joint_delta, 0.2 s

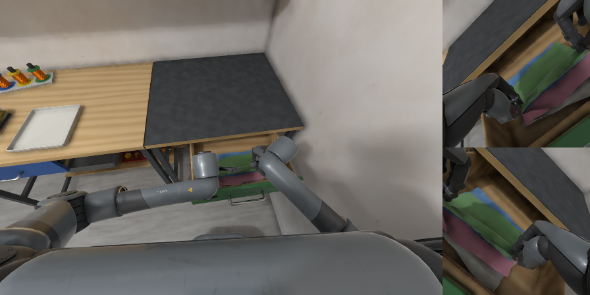R joints -5 31 -31 118 12 -74 28, 434 -177 742, -21 -4 -98, 96 19 -22, 0, tips 14 46 121, 24 50 125, 6 55 122, -14 43 56. L joints 28 35 -75 115 10 -83 85, 406 15 743, -21 -1 -98, -98 -3 21, 0, tips 17 -42 122, 24 -54 125, 6 -51 123, -14 -43 56. Torso joints 648. Base. Head -3 57. Camera 120 -4 1390, 54 -3 -84, -5 -100 0

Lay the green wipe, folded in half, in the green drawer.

R502499496495501493500500t506523488i498482492m500492496r500500500 L496499499499505499499500t504476488i499518492m500511493r500501501 B500500500
